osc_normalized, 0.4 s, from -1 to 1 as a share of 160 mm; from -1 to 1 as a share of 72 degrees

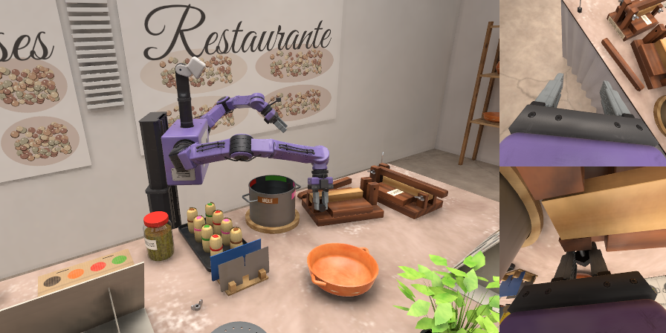R 648 -360 80, 0 -39 -92, 97 21 -9, 27. L 544 209 268, 70 -10 -71, -14 -99 0, 70. Base. Camera 383 -1591 752, -2 93 -37, 100 1 -3

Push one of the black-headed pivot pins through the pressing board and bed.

[0.000, 0.000, 0.000, 0.000, 0.000, 0.000, -0.01, 0.000, 0.000, 0.000, 0.000, 0.000, 0.000, -0.48, 0.000, 0.000, 0.000]
